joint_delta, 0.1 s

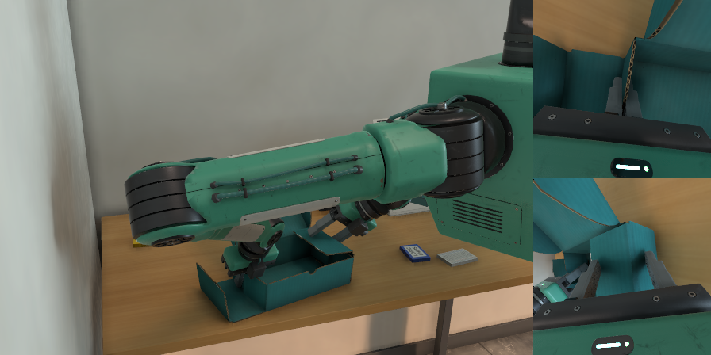R joints 68 24 -109 129 7 -81 146, 438 22 81, 67 34 -66, -22 -76 -61, 64. L joints 81 55 -118 121 34 -50 72, 517 226 21, 46 -16 -87, -33 -94 0, 2. Torso joints 665. Base. Camera -217 959 649, 63 -70 -34, -75 -66 0

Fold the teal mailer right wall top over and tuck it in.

R515458496465587456455493 L500495496492513505493498 B500500500
